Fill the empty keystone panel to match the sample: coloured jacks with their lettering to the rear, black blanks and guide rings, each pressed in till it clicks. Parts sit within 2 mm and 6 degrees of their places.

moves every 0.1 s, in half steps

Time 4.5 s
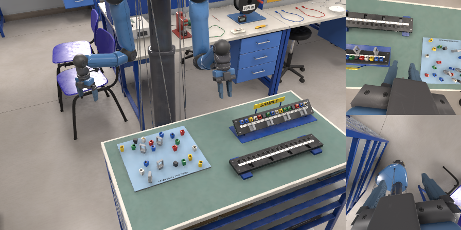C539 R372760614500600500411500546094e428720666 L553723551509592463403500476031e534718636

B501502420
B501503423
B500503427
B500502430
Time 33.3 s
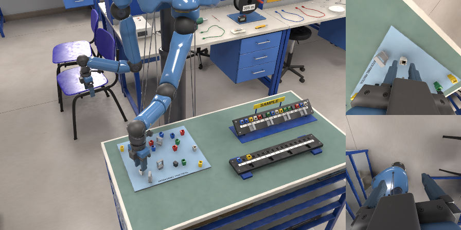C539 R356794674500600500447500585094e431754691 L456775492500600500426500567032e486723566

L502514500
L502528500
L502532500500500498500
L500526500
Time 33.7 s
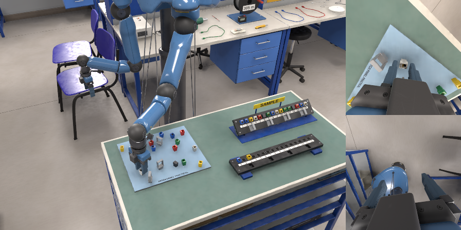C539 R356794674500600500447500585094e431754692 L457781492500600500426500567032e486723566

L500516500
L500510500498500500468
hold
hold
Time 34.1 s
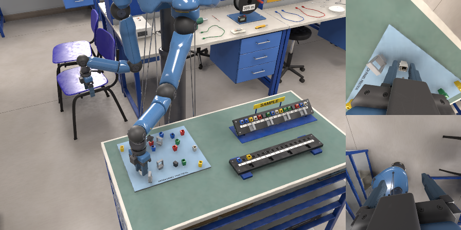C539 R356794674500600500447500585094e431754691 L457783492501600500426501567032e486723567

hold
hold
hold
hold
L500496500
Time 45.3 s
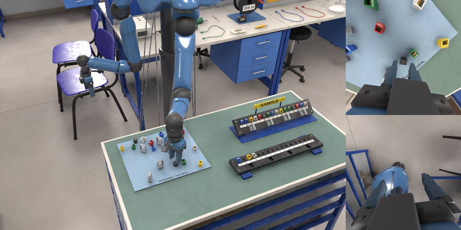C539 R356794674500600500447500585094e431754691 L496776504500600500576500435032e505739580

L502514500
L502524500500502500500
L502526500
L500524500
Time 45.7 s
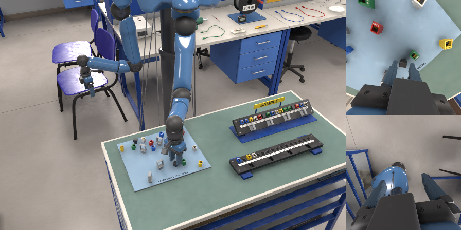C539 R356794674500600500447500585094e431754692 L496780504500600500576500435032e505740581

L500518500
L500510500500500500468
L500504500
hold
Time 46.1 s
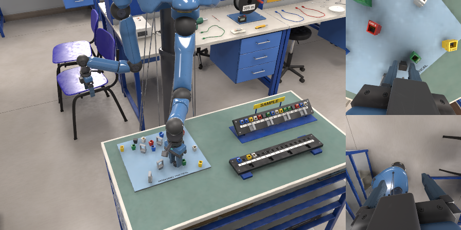C539 R356794674500600500447500585094e431754691 L496783504500600500576500435025e505740582

hold
hold
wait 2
L500496500
L500492500
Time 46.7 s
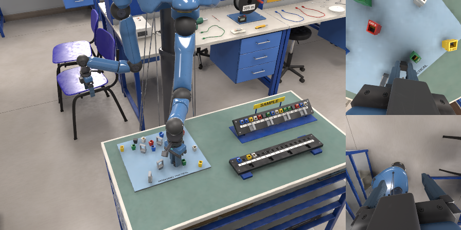C539 R356794674500600500447500585094e431754691 L496783504500600500576500435020e505740582

L500480500496500501500
L502468498489500502500
L514462501489502502500
L530462501490504500500
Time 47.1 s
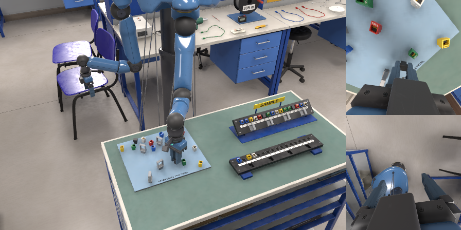C539 R356794674500600500447500585094e431754691 L497776504499600494575497434020e506741583

L556468504490506498500
L584474507491510496500
L606480509492514497500
L619484514497516495500
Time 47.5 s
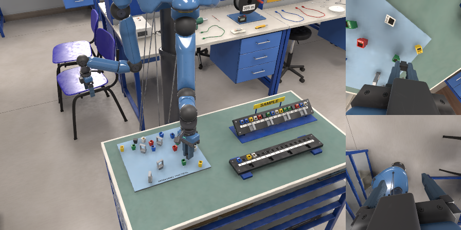C539 R356794674500600500447500585094e431754691 L514770505500599487570491429020e512743586

L623488515499514494500
L623490515499514492500
L625492515501516492500
L625494515503516492500
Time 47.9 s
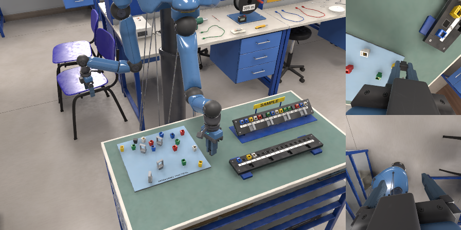C539 R356794674500600500447500585094e431754691 L542768508503599486561488421020e522743587

L623496516503514494500
L623498516505514495500
L623500516507516497500
L623500516508516499500
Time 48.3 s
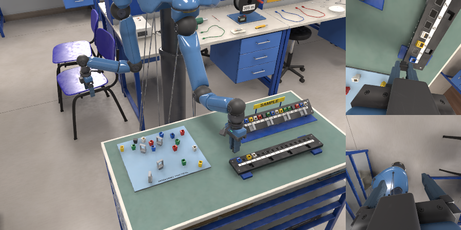C539 R356794674500600500447500585094e431754691 L565768511504599489552489415020e533739584

L621504516510514500500
L619506516510514502500
L601510514510514502500
L579514512508510503500
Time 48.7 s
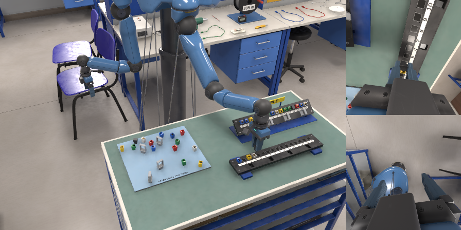C539 R356794674500600500447500585094e431754691 L594770515501600497541497409020e548730580

L552520507506506503500
L530522505502504500500
L512514502
L502504500500500500500
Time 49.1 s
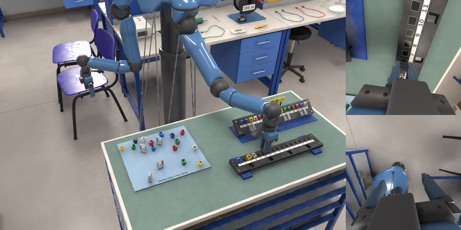C539 R356794674500600500447500585094e431754692 L602774517500600500538500407020e552726579

hold
hold
hold
L500504500
L500510500
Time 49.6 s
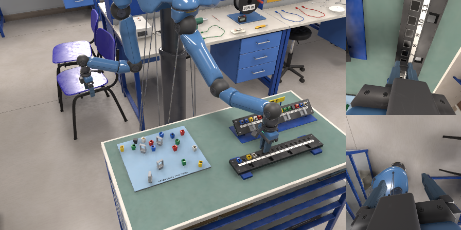C539 R356794674500600500447500585094e431754692 L602774517500600500538500407020e552726578

L500512500500502500500
L500510500
L500510500
L500510500
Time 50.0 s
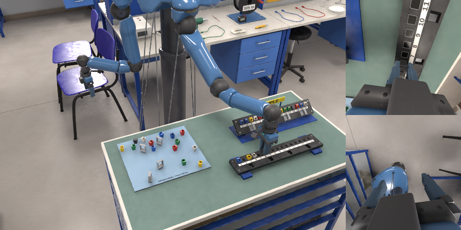C539 R356794674500600500447500585094e431754691 L602777516500600500537500407020e552726579

L500510500
L500514500
L500516500
L500512500
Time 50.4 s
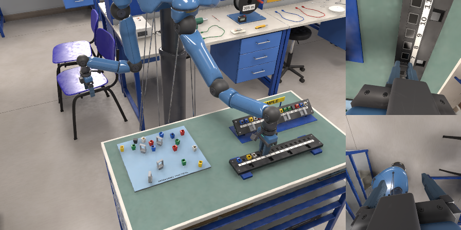C539 R356794674500600500447500585094e431754692 L602779517499600500537500407020e552726579

L500510500
L500512500
L500518500
L500522500
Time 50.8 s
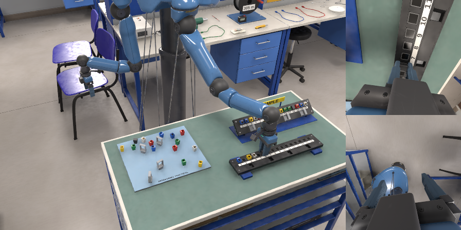C539 R355794674500600500447500585094e431754692 L602780517500600499537499407020e552726579

L500528500
L503504496
L502502498
L502502498500500500500
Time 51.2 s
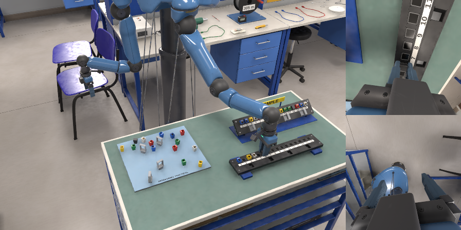C539 R356794674500600500447500585094e431754692 L602780517500600500537500407020e552726579

hold
hold
hold
L500498500
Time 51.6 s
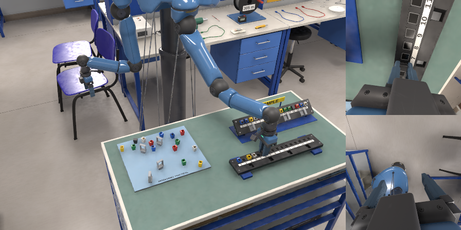C539 R355794674500600500447500585094e431754692 L602780517500600500537500407020e552726579

L500496500
L500494500
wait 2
L500498502
hold
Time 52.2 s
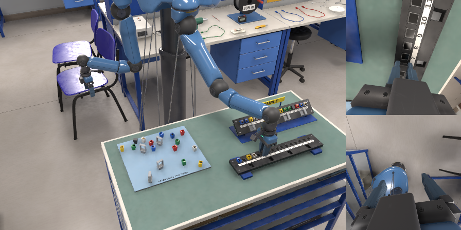C539 R356794674500600500447500585094e431754691 L602780517500600500537500407020e552727579

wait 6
L500498500500500500512
hold
hold
hold
hold
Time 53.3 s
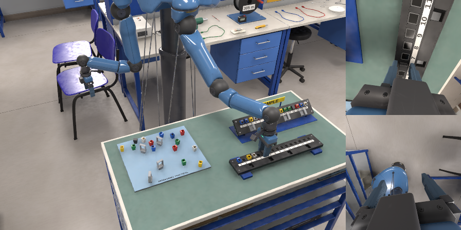C539 R356794674500600500447500585094e431754692 L602780517500600500537500407032e552726579

hold
L500496500
L500480500
L498468500
L486468499
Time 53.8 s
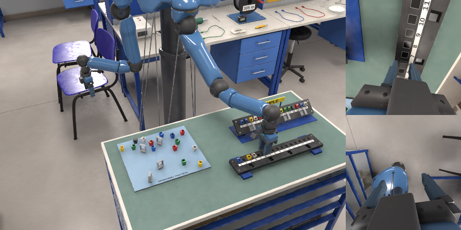C539 R356794674500600500447500585094e431754692 L602776516500600500537500407032e552726579

L466476496
L438486493
L410492490498498498500
L388496488496498497500
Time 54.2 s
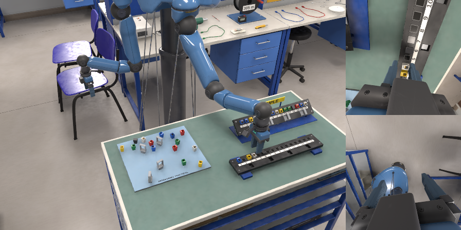C539 R356793674500600500447500585094e431754692 L589772515501600499538499407032e545731580

L377498485494500499500
L373500485494500499500
L371504484496498499500
L371506484496498501500
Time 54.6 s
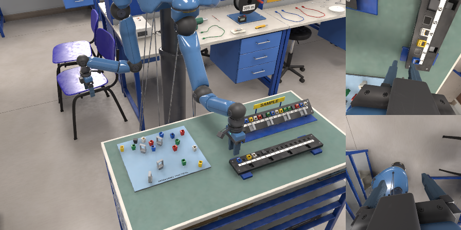C539 R356794674500600500447500585094e431754692 L565772512503600495538494408032e530740584

L370506486
L372506487
L370506486499500504500
L373506485
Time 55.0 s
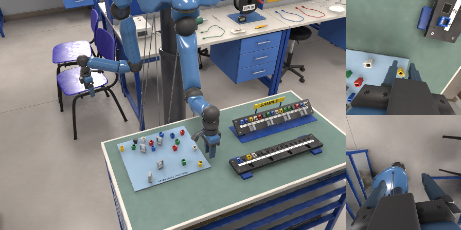C539 R356794674500600500447500585094e431754691 L533773509502600493539493408032e519743586

L377506485
L394506489502500502500
L420504493504498503500
L448504497504498503500
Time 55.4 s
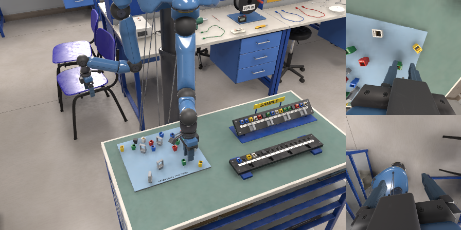C539 R355794674500600500447500585094e431754692 L510775506501600495540495408032e510742585

L470502499504500503500
L488500500
hold
hold
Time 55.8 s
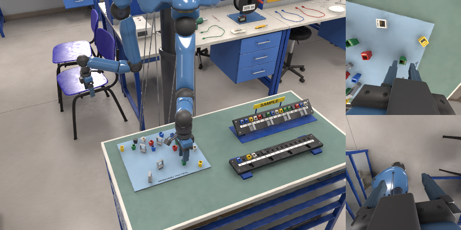C539 R356794674500600500447500585094e431754691 L506775506500600496540497408032e509742584

L500514500504502501500
L500528500506502499500
L500530500506500499500
L500526500
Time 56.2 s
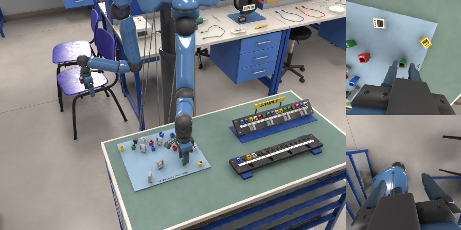C539 R356794674500600500447500585094e431754692 L506780506500600500539500408032e509741583

L500518500
L500510502500500500468
hold
hold
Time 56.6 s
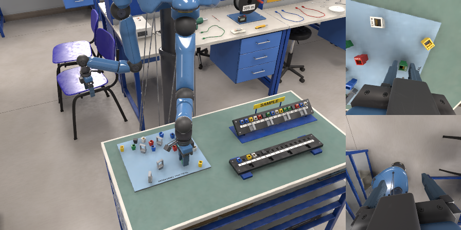C539 R356794674500600500447500585094e431754691 L506782506500600500539500408032e509742584

L500500500
hold
hold
hold
L500496500
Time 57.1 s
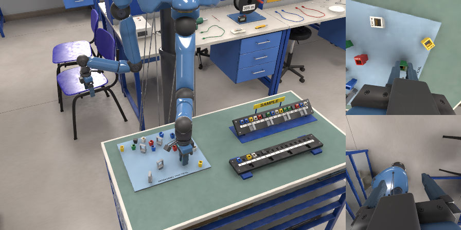C539 R356794674500600500447500585094e431754692 L505783506500600500539500408020e509742584

L500492500
L500488500496500499500
L502482498494502501500
L508476499492508501500
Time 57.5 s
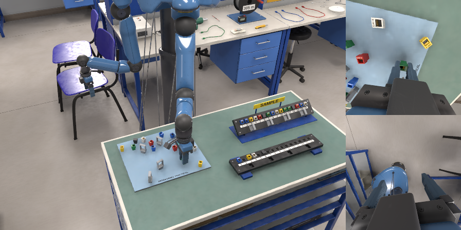C539 R356794674500600500447500585094e431754691 L506779506500600497538497407020e509742584

L518472501492516499500
L536472503492532497500
L554474504492546497500
L570478507493558495500
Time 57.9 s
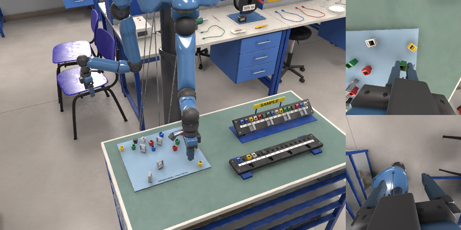C539 R356794674500600500447500585094e431754691 L515773506500600491511491401020e512743586

L577484510496566491500
L579488511500570490500
L579492511502570490500
L580494509502570490500
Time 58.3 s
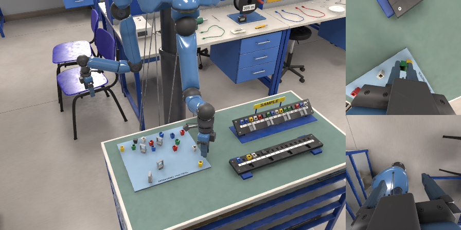C539 R356794674500600500447500585094e431754691 L533771509501599489459491409020e518744587

L580496509502570488500
L579498511502570488500
L579498512504570491500
L577498512506570491500
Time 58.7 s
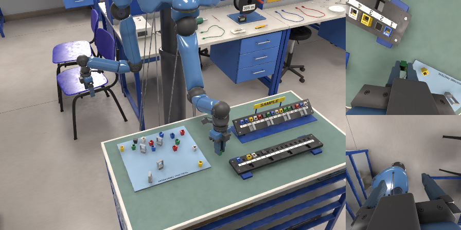C539 R356794674500600500447500585094e431754691 L550771511503599490418497443020e524743587

L577498510505570493500
L579498511505570493500
L579498511505570493500
L579496511507570495500
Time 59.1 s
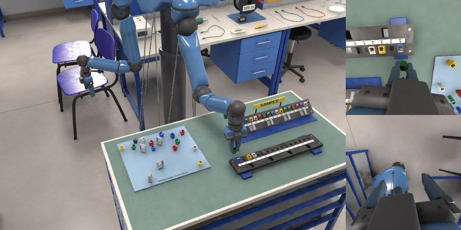C539 R356794674500600500447500585094e431754691 L565771513503600492401502486020e532740585

L579496512507570495500
L577496512507570497500
L577496512508570499500
L577496512506570499500
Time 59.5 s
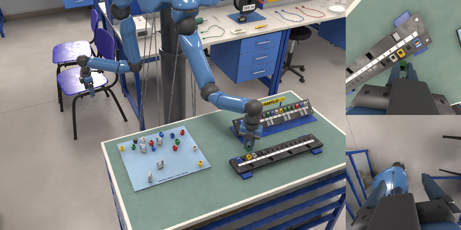C539 R356794674500600500447500585094e431754691 L585770516501600497410502544020e541735582

L579498511504570499500
L579500511504570501500
L575500512504568501500
L563504510502558500500
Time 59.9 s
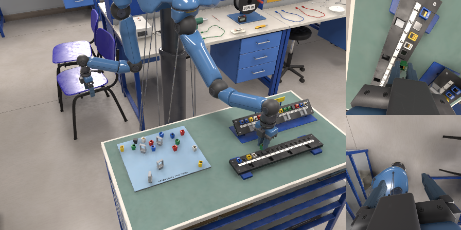C539 R356794674500600500447500585094e431754691 L601770518500600500444500583020e551727579

L550510505500546500500
L534516504498532498500
L520518504498520498500
L510512502
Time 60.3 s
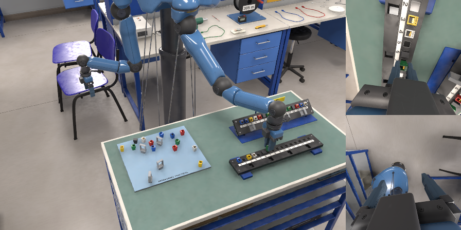C539 R356794674500600500447500585094e431754691 L608774519500600500463500593020e556724579

hold
hold
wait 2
L498504500
L498508500
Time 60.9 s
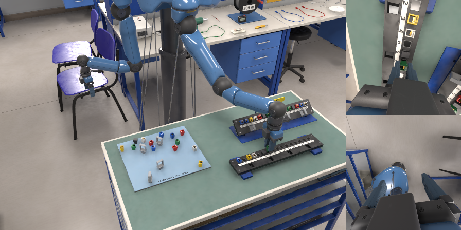C539 R356794674500600500447500585094e431754691 L608775519500600500463500593020e556724579

L500510500
L500510500
L500512500
L500512500
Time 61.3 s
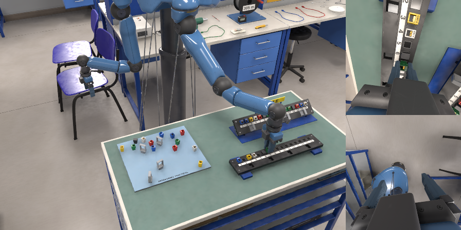C539 R356794674500600500447500585094e431754691 L608777519500600500462500593020e556724579

L500512500
L500512500
L500512500
L498512500
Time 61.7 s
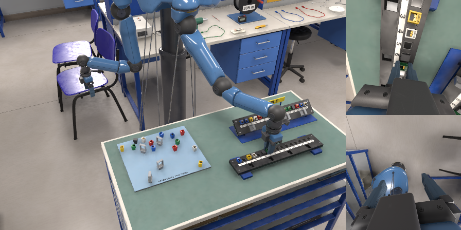C539 R356794674500600500447500585094e431754691 L608779519500600500463500593020e555724579

L498510500
L500516500
L500520500
L500526500
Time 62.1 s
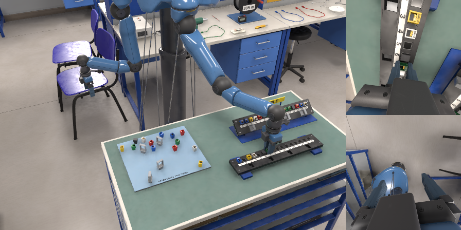C539 R355794674500600500447500585094e431754692 L608779519501600499463501593020e556724579

L498530500
L500502498
hold
hold
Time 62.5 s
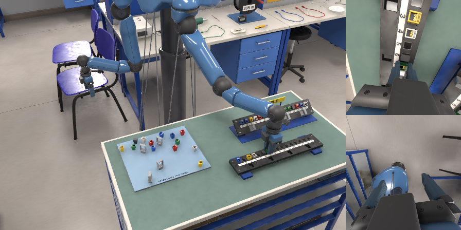C539 R356794674500600500447500585094e431754692 L608779519500600500463500593020e555724579

hold
hold
hold
L498498498
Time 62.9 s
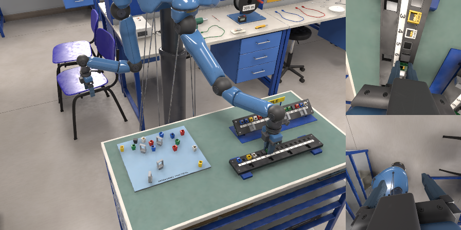C539 R356794674500600500447500585094e431754692 L608779519500600500463500593020e556724579

L498496498
L498494500
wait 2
L498498502
hold
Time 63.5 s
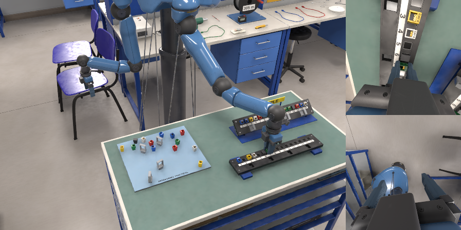C539 R356793674500600500447500585094e431754691 L608779519500600500463500593020e555725580

hold
hold
L498498500500500500512
hold
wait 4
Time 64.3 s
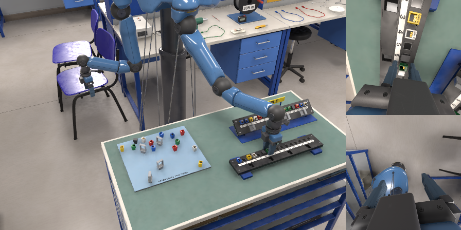C539 R356794674500600500447500585094e431754692 L608779519500600500463500593032e555724579

L500498502
L502486500
L500470500
L490466500
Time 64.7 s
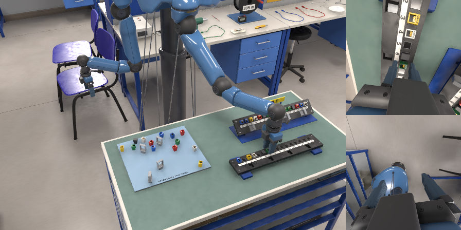C539 R356794674500600500447500585094e431754692 L608776519500600500463500593032e555724579

L473474501498502500500
L447482502496504497500
L420488504495504495500
L398494504491504494500
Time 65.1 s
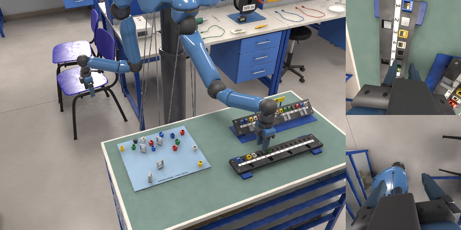C539 R356793674500600500447500585094e431754692 L597772519503600497465504593032e548732583

L381498505489506494500
L373500507489506496500
L371500507489506496500
L371502507490508498500
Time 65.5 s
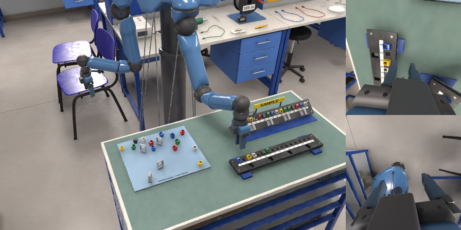C539 R356794674500600500447500585094e431754692 L570771521507599488469514594032e531744593

L371504507494508501500
L371504507495506503500
L371504507495506505500
L371502507495508505500
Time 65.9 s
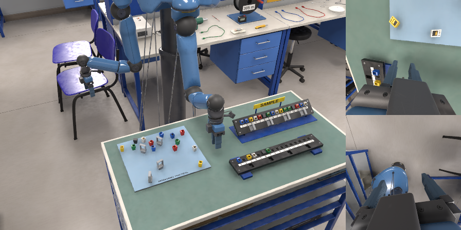C539 R356794674500600500447500585094e431754692 L542772522505598482474518595032e519749601

L369500506495508505500
L368500508497506506500
L368500508499506508500
L369498506499508508500
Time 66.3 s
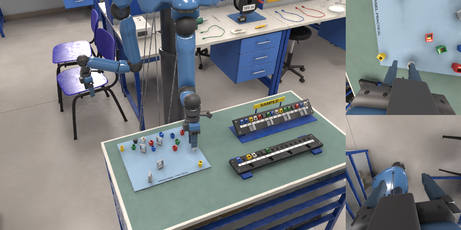C539 R356794674500600500447500585094e431754692 L517771524502598480478520595032e511751606

L369498506501508508500
L368498508501508508500
L368496508501508506500
L368496508503508507500
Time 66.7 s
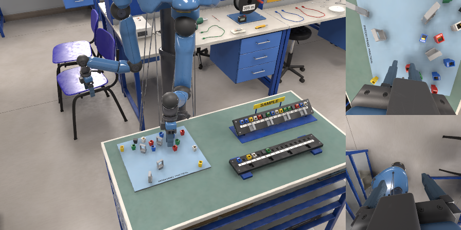C539 R356794674500600500447500585094e431754691 L485771526496598480483519597032e505751606

L368496508505506507500
L368498508505506505500
L368500508505508505500
L368504510506508503500
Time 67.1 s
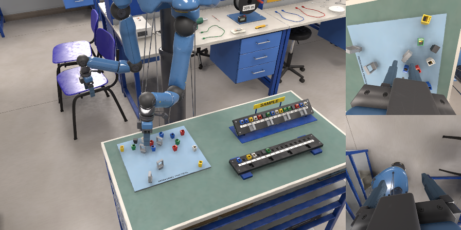C539 R356794674500600500447500585094e431754692 L457770528492598483488515598032e495748601

L370506511508506501500
L388510510511506498500
L411516508511506494500
L440518507514504490500
